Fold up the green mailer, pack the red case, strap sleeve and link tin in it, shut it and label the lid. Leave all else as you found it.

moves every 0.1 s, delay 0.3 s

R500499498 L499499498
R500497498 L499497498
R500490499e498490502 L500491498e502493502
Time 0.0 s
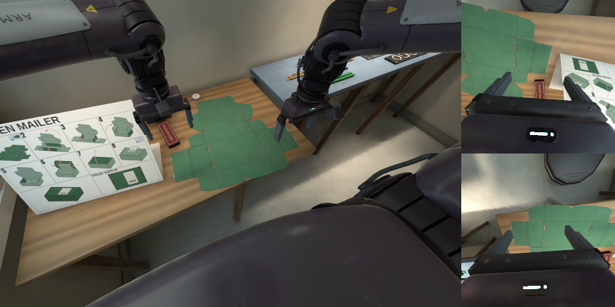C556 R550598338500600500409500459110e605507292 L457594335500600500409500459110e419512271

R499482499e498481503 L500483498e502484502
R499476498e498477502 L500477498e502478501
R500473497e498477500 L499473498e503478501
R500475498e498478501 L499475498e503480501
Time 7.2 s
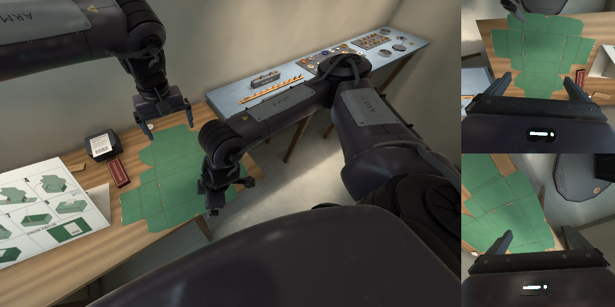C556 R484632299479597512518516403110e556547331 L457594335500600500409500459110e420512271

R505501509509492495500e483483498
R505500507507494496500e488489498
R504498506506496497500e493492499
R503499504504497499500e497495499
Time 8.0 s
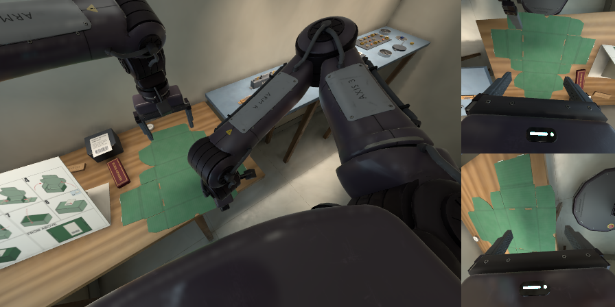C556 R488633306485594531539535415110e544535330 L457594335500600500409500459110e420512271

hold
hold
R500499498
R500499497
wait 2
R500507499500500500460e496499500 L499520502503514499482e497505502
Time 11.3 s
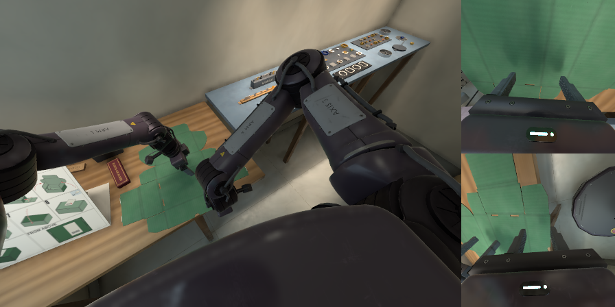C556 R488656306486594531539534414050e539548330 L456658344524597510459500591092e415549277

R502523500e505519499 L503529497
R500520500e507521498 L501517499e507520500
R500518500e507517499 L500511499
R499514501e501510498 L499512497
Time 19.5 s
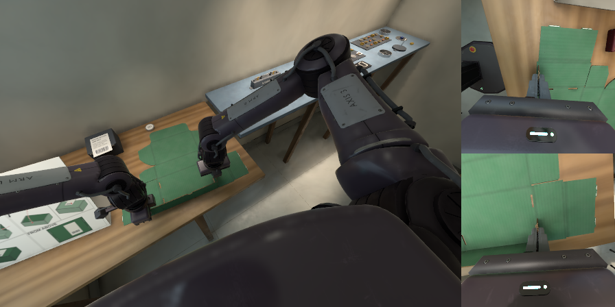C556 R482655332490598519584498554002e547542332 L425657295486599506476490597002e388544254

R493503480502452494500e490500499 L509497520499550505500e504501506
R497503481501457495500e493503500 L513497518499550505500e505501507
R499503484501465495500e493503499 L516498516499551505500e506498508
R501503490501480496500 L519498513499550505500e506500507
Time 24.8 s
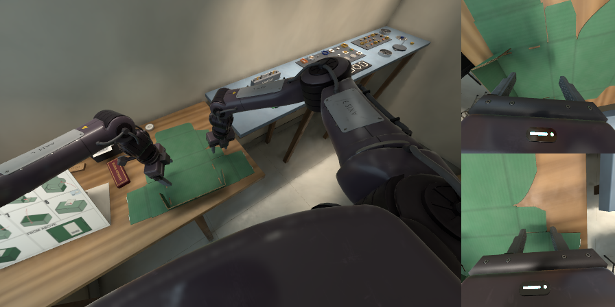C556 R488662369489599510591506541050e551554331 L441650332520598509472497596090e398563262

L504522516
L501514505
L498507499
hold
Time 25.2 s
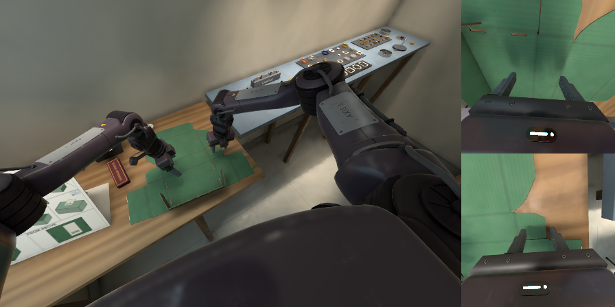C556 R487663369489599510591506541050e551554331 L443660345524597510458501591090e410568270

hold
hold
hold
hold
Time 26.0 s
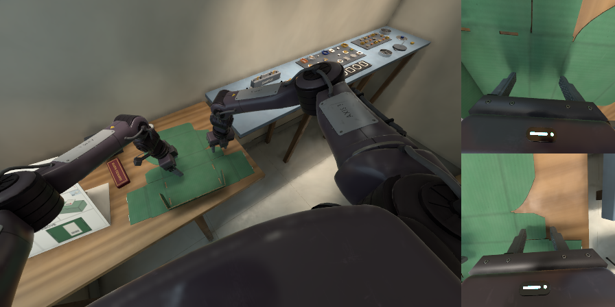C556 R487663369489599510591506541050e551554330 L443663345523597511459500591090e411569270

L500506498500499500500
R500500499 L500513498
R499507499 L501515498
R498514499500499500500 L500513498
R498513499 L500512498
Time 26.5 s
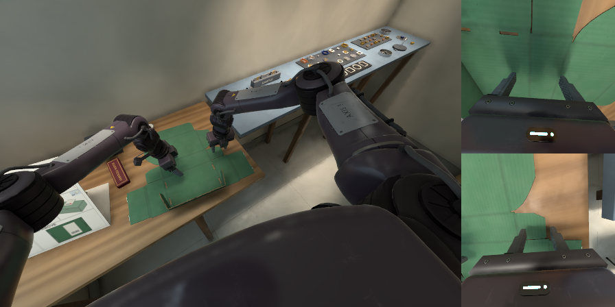C556 R487663369489599510591506541050e551554331 L443665345523597511458500591090e412570270

R497509498 L500513498
R493505498 L501513498
R491503497 L503514499
R490501497 L504514500
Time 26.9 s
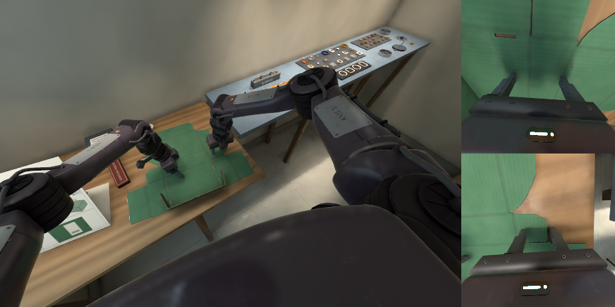C556 R486668370489599510590506542050e548558331 L443668347523597511458500591090e414571272

R490499496 L506513500
R490492496
R489485495
R487480494
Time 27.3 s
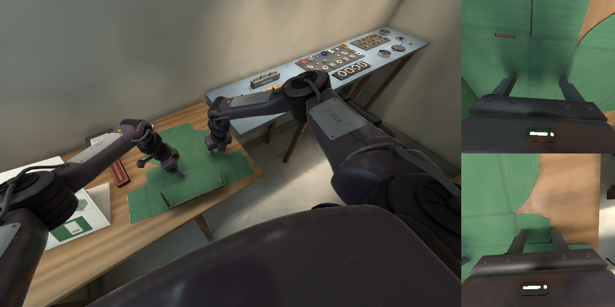C555 R484668370490599511591505542051e545559332 L442668347522597510458500591090e415571274

R486480494e500486501
R491484496498499505500e506489502 L505513500
R499491500497499507500e516495501 L504513499
R509507505497499507500e518507500
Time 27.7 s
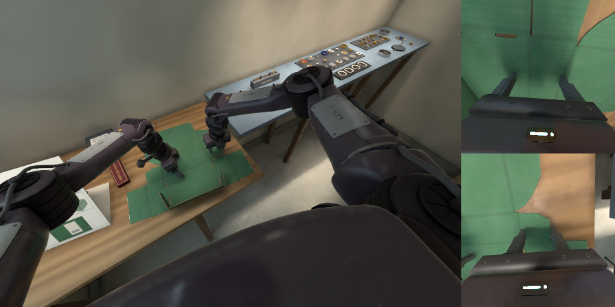C556 R483662369491599511591504542051e546554332 L442668347521597510458500591090e415571274

R514520507498499505500e512513499 L503513499
R510523504
R501517502
R494509498
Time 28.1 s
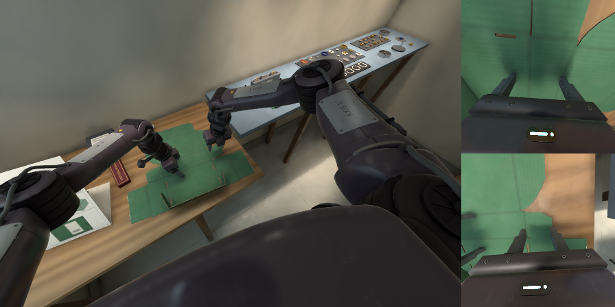C556 R485662370483598508590512543050e552556332 L443668347522597510458500591090e415571274

R491503496
R491499496499500501500 L504513500
R493497497
R492493496 L505513500
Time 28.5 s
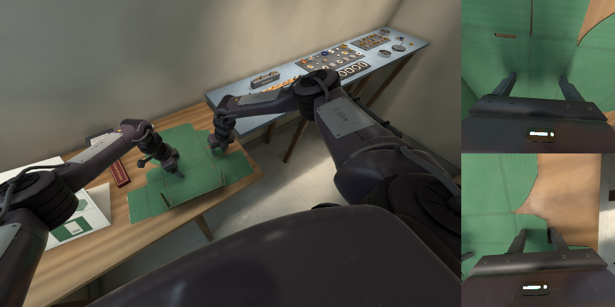C556 R485668370482598508589513543050e550558332 L443668347522597510458500591090e415571273

R492488496
R491485496
R490483495500500501469 L505513500
R488482494500500500500
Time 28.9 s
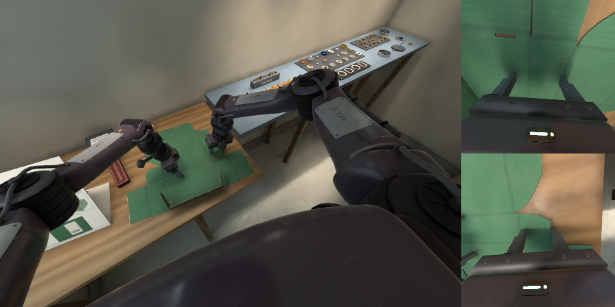C556 R483666369482598508590513542051e550557332 L442668347522597510458500591090e415571274

R485483493500500499500 L504513500
R481485492501500496500 L503513499
R479489491502500494500 L502513498
R477495490502500496500 L501513498
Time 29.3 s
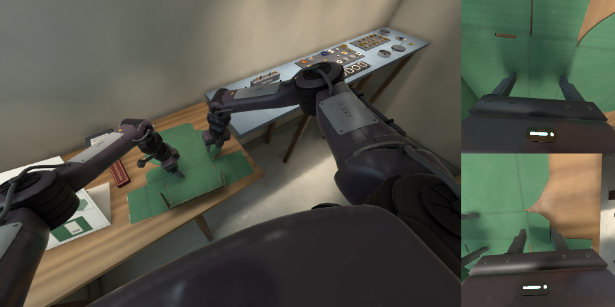C556 R480658367483598508590512542050e549553332 L443668347522597510458500591090e415571274

R476501490 L500513498
R479508490
R481513492 L500513498
R484517493
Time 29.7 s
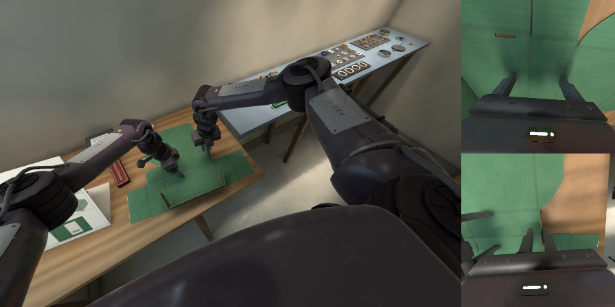C556 R471654363488599511590506542020e539552331 L443668347523597511458500591090e415571273

R488518494
R492516496
R495514498
R497508500
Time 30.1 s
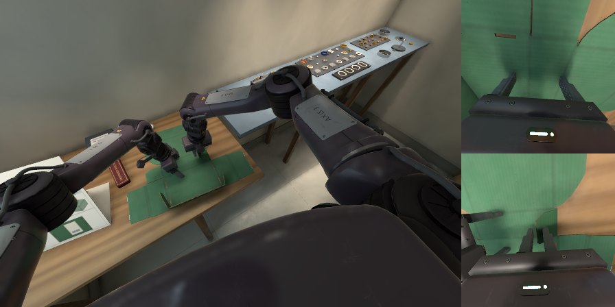C556 R463660359488599510590506542020e531557329 L443668347523597511458500591090e414571273

R500501501
R505490502
R510481505
R517478509
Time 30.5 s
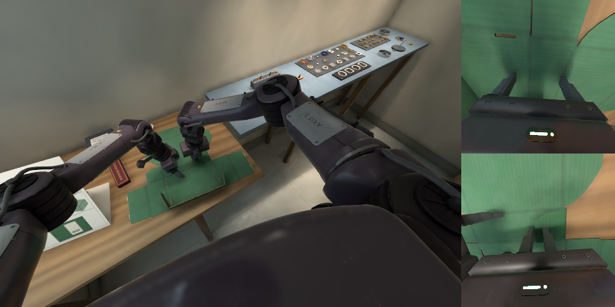C556 R461665358488599511590506542020e529559328 L443668347523597511458500591090e414572273

R522481511e521482506 L500512498
R526488512e522487505 L500502498
R526492512500500499540e521492504 L502492495500500500494e491494497
R517485507e515491502 L515489479e479496489
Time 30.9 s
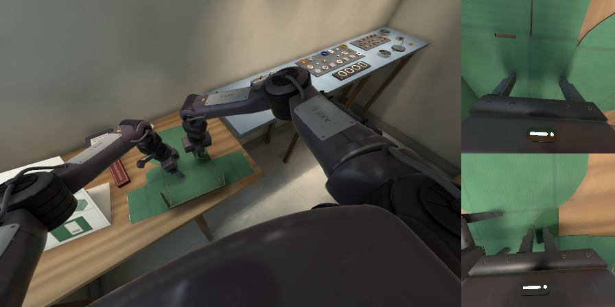C556 R466657361488599511590506542020e537553331 L443668347523597511458500591090e414572273

R510476500e510487502 L530491462e475502482
R524483497501500499500 L536495453
R545498499502500497500 L534496457
R555509499503501497500 L522498475
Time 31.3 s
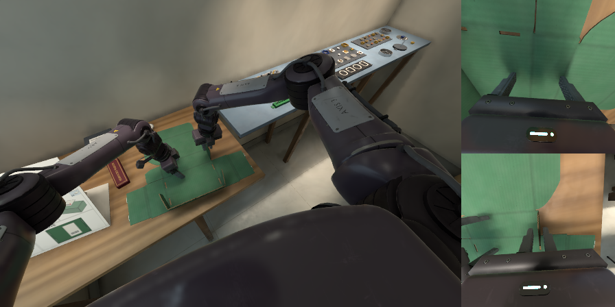C556 R476651363489599511590506542022e546548330 L448665339523597510458500591090e406570265

R554513496 L509500492
R549516487501500501500
R544518479500499502500 L500500499500500500500
R541518474500499503500e540504487 L499499498
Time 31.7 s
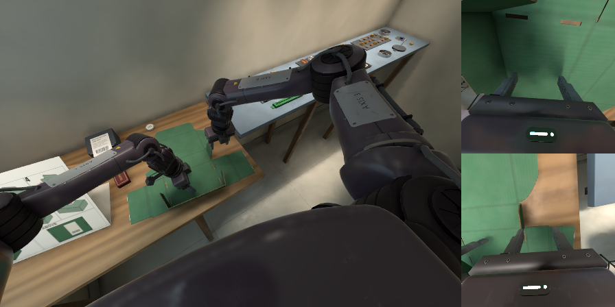C556 R494650364492599514591501542060e563547331 L459664327523597511458500591084e402573262

R537516475500500503500
R522514484499500502500
R507513494
R500508499500500500500
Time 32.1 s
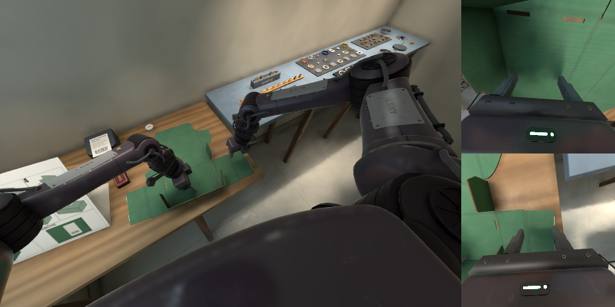C556 R513658355488598514590505543060e582548324 L459664326523597511457500590084e402573262

hold
hold
hold
hold
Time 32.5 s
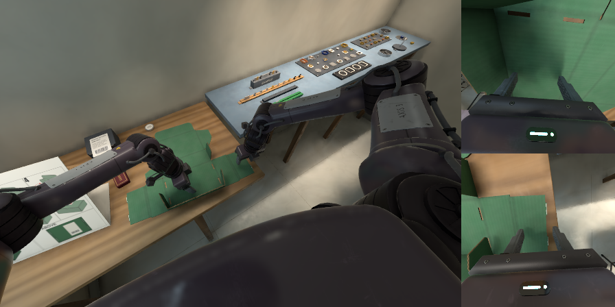C556 R517663353487598514590506543060e584550324 L459664327523597511458500591084e402573262

hold
R498499500 L499501499
hold
hold
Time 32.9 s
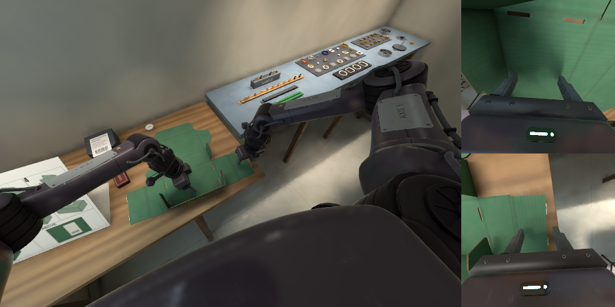C556 R517663353487598514590506543060e583550324 L459664327523597511458500591084e402573262

hold
L499503499
R499500499 L498507499
R497507499 L499511499
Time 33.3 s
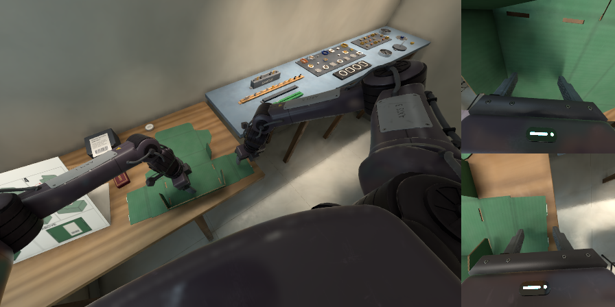C556 R517663353487598514590506543060e583550324 L459664327523597511458500591084e402573262

R495514498 L499512499
R496513498 L499511498
R496509498 L499514499
R495504498
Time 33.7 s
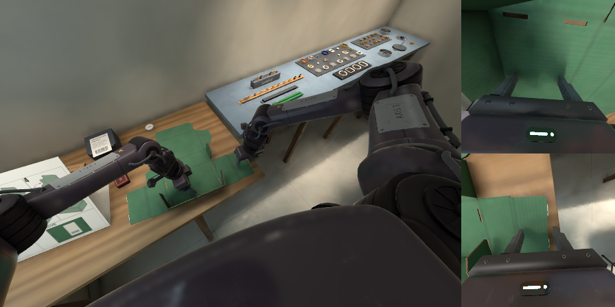C556 R516666353487598514590506543060e581551325 L459668327523597511458500591084e403575262

R493502498 L500514499
R493500498 L501514499
R492498498
R490488497 L502514500
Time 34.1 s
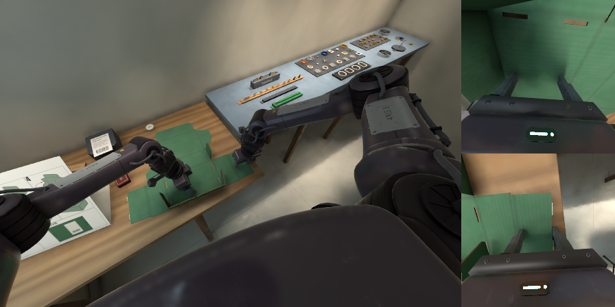C556 R514668353488598514590505542060e578553327 L458668328523597511458500591084e403575264

R488477496
R484473494
R482475493 L502514500
R491484497498499505500e507492497
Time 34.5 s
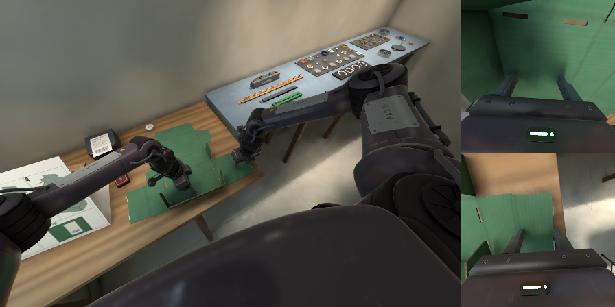C556 R513664353489598514591504542061e578551327 L458668328522597510458500591084e403575264

R503497503497499507500
R512512507497499507500
R514522507498499506500
R509523504498499504500
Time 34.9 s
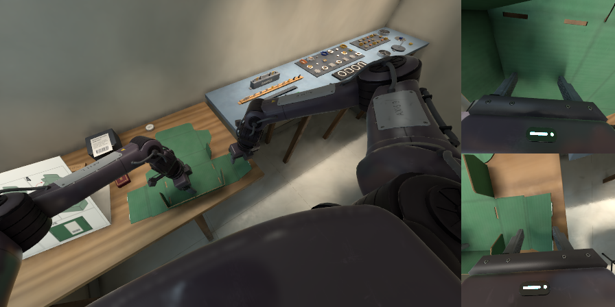C555 R512658353485598513590508542060e582549326 L459668329523597511458500591084e404575265

R501518501
R492508497
R487499495500500501500
R488486495
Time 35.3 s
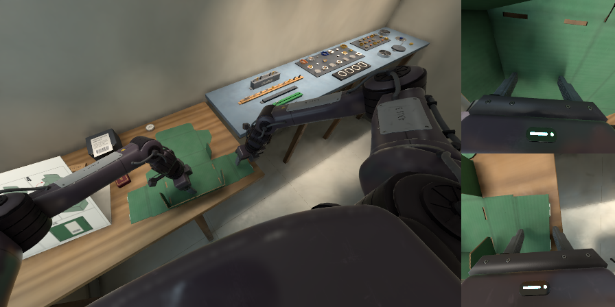C556 R515667354479597510589515543060e584553325 L458668328522597510458500591084e403575264

R485476494
R482473492500499500500 L501514500
R480475491501499498486
R479477490501500497500e485489507 L500514499
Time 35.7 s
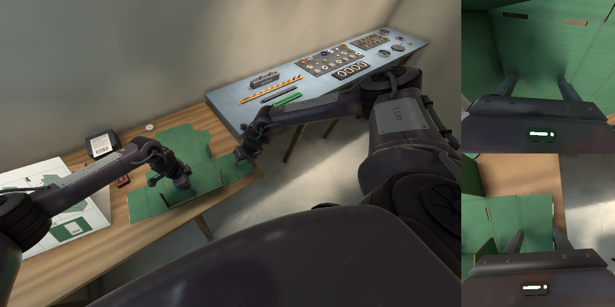C556 R512662353480597510589514543061e583551325 L457668328522597510457500591084e403575264

R480478491501500497476
R479479491501500497500
R477480490501500498500
R474482488
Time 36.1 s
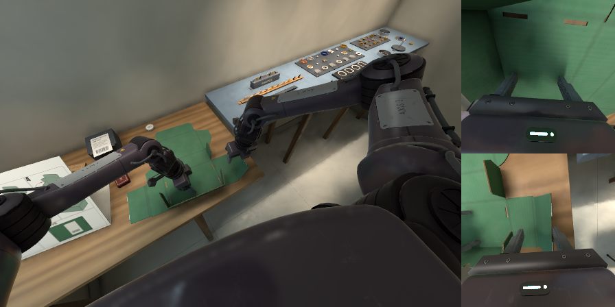C556 R505651349485598513590508543053e578546327 L458668328523597511458500591084e403575264

R472485487
R470490486
R470495486
R471500487e469499506
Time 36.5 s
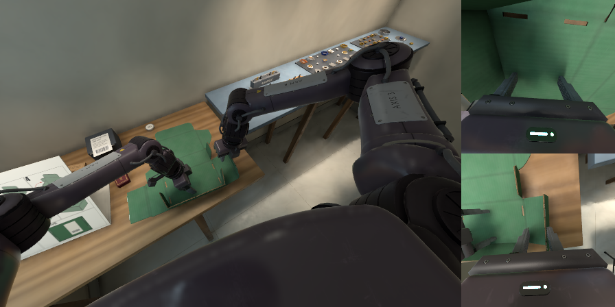C556 R494643344487598514590506543036e570543330 L458668328523597511458500591084e403575264

R473504488e470502505
R476506489500500500500
R482506492
R496497499
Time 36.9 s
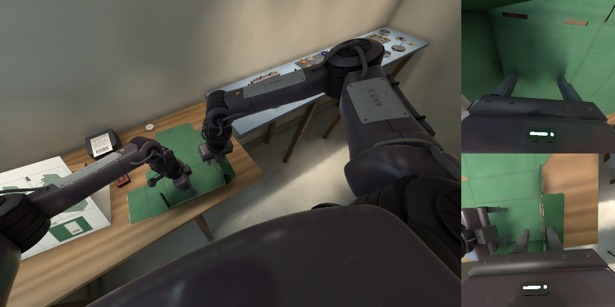C556 R482643338487598514590506543036e558544333 L458668328523597511458500591084e403575264

R511486506
R521476510
R523471511
R517471509
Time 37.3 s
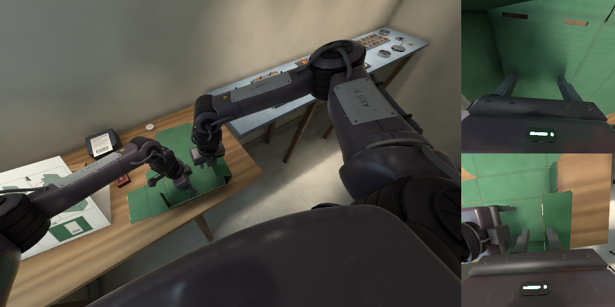C556 R480641337487598514590506543036e556543333 L459668328523597511458500591084e404575264

R507475507499503500540 L499512498
R492492510494518501540 L499502498
R479510515490535503540e475510505 L496488499500501501466
R473518516489543503540e468514505 L484472504503511504500
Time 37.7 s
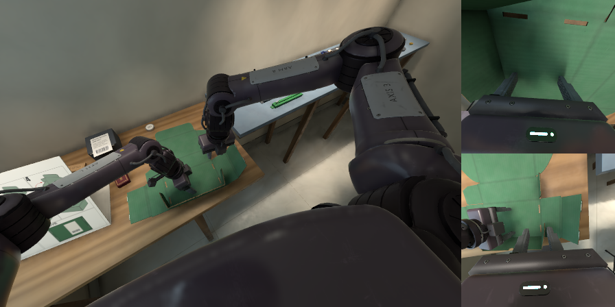C556 R486629341487598514591507541036e565537331 L458668328523597511458500591084e403575264

R472517513489544503537 L471460509506521507500e487470503
R473518510488543504500 L464459508506526509500e489465504
R473520509487542504500 L460464510506529510500
R474524509486542503500 L455484510504536512500
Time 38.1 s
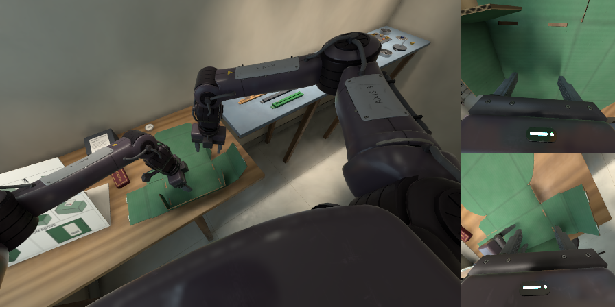C556 R477634346488599504598512482082e554542331 L452658329519598511473494596084e400567262

R474524509486541503500 L451501511503543514500
R477524507487536503500 L450511510504547514500
R482526505490530503500 L451516507504548514500
R490531503495517502500 L458521501504550512500
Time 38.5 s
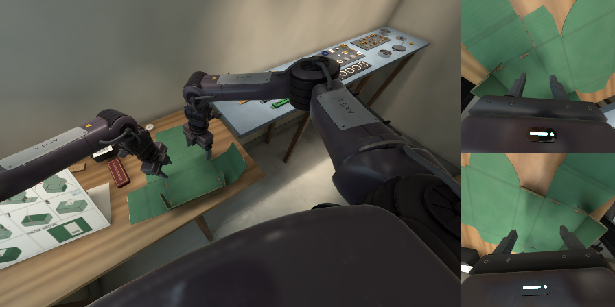C556 R465645351482598493566506425090e543554330 L433650334508599511528488595050e397556264

R497535500499505501500 L468524496504548509500e498497498
R500528499 L481521495503531505500
R500516499 L495514498
R501506499 L501507499
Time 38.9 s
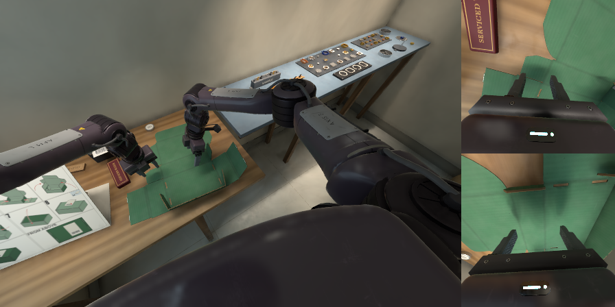C556 R459658353477597488542499409090e537564327 L414659335500599514586493551050e396553263

hold
hold
hold
hold
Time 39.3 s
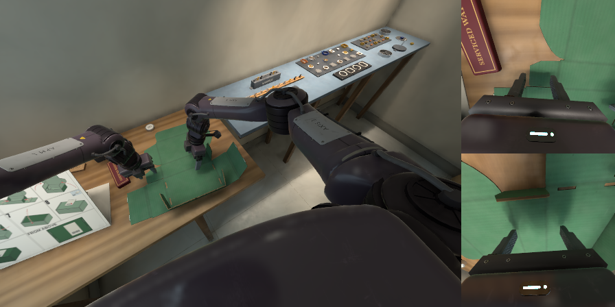C556 R459663353477597489543500410090e535566326 L412663335500599516590494542050e396554263

hold
R502500499 L501499499
L502499499
hold
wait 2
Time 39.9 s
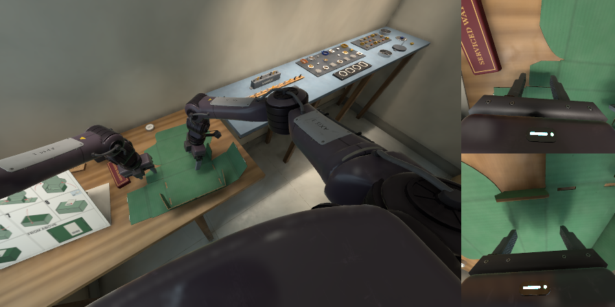C556 R459663353477597489543500410090e536566326 L413663335500599515590494543050e396554263

R501506497500501500500
R501513496 L501501499
R501515496 L501507498500501500500
R500513498 L501514497
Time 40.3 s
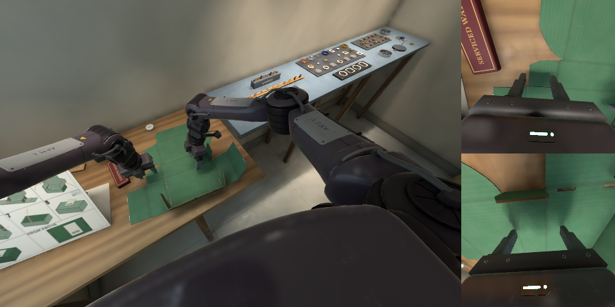C556 R459664353477597489542500409090e535567326 L413663335500599516590494543050e396554263

R500511498 L502513498
R501513498 L504509500
R500514497 L506505503
R498514497 L508502505
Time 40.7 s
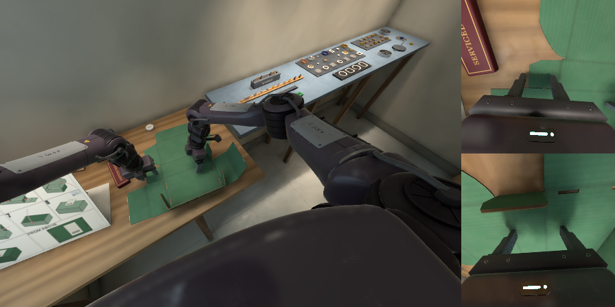C556 R459668353477597489542500409090e533569326 L413668335500599516591494542050e397557264

R497514496 L509501506
R495514495 L510499506
L511492506
L511484507
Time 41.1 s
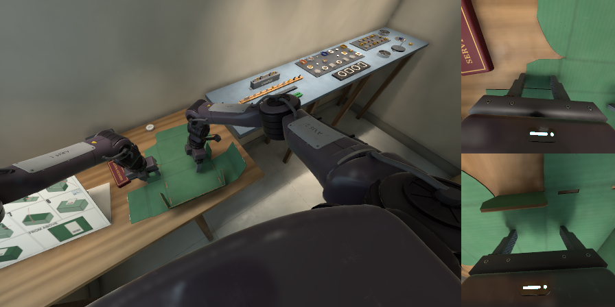C555 R459668354478597490542500409090e531570326 L414669336498599515590495542052e399558267

L514480508
L515480508
R496513495 L510484506503501495500
R497513496 L501491502504501493500
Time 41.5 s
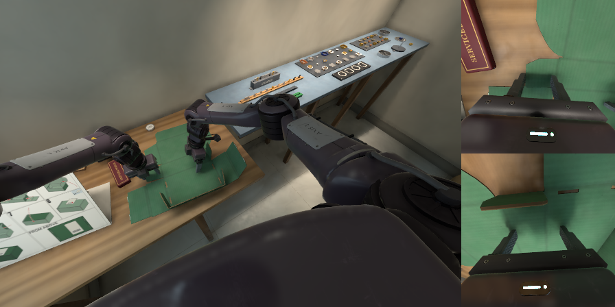C555 R459668354479597490542500409090e531569326 L415664337497599514590497543052e399556267

L492507498504501493500
L486520495503500494500
R499514497 L490523495
L498517500
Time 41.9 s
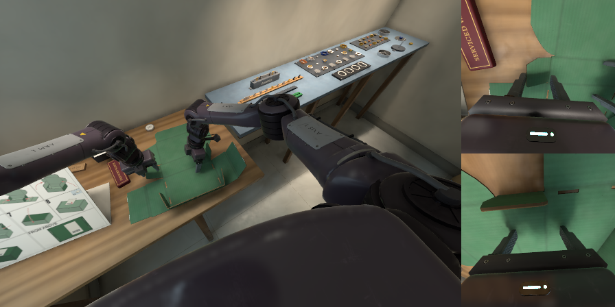C556 R458668354478597490542500409090e530569326 L414660337504598518591489541050e394554263

R498514497 L506509503
L509503504
R497514496 L509499505
L508497505
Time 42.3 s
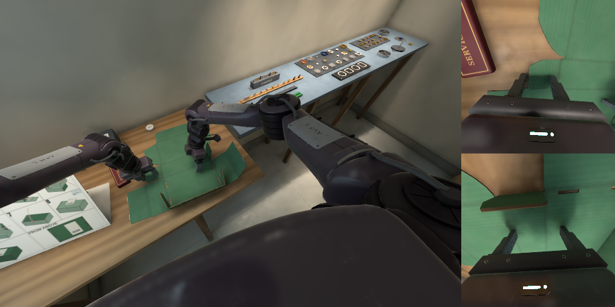C556 R458668354478597490542500409090e531570326 L413668336506598519590487541051e395559263

L509492505
L510487505
L510485505501501498500
L511483506501501498468
